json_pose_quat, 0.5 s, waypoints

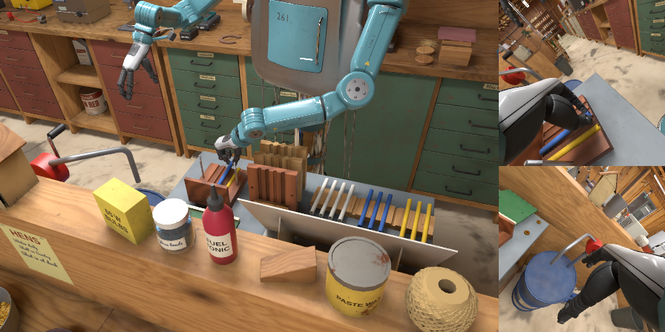R 442 -367 259, 0 0 -100, 100 0 0, 96, tips 15 -12 123, 21 106 124, 4 106 125. L 398 -62 55, -11 -3 -99, -25 97 0, 0, tips 16 -37 125, 16 -58 126, 7 -45 63. Base. Camera 1099 591 835, -59 -49 -64, -59 80 -6
{"right": {"position": [0.442, -0.367, 0.259], "rotation": [0.000, 0.707, 0.707, 0.000], "gripper": 0.096, "thumb": [0.015, -0.012, 0.123], "index": [0.021, 0.106, 0.124], "middle": [0.004, 0.106, 0.125]}, "left": {"position": [0.398, -0.062, 0.055], "rotation": [0.057, 0.126, -0.990, 0.008], "gripper": 0.000, "thumb": [0.016, -0.037, 0.125], "index": [0.016, -0.058, 0.126], "middle": [0.007, -0.045, 0.063]}, "base": [0.000, 0.000, 0.000]}

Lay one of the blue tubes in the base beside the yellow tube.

{"right": {"position": [0.441, -0.367, 0.259]}, "left": {"position": [0.398, -0.062, 0.045], "rotation": [0.063, 0.126, -0.990, 0.008], "thumb": [0.018, -0.049, 0.121], "index": [0.018, -0.047, 0.122], "middle": [0.007, -0.044, 0.063]}}
